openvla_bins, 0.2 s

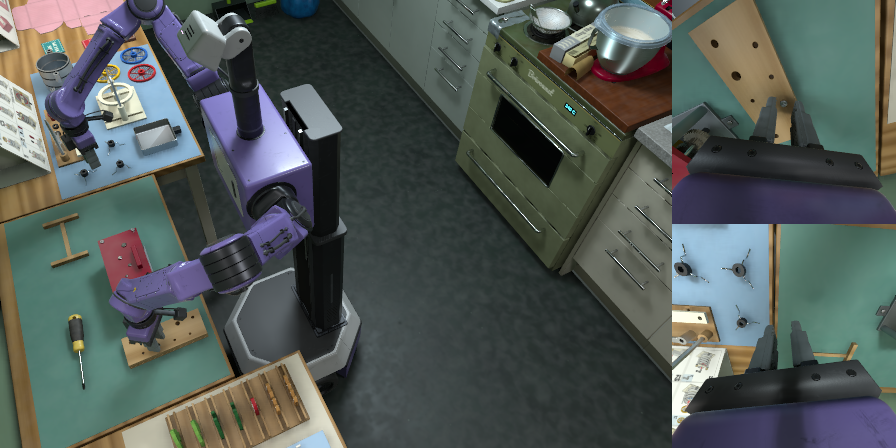R -703 -182 1608, -1 61 79, 65 61 -46, 23. L -441 287 1365, -1 61 79, -14 78 -61, 23. Base. Camera 1309, 1 -61 -79

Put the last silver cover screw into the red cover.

128 128 128 128 128 128 61 128 132 133 128 128 128 64 128 128 128
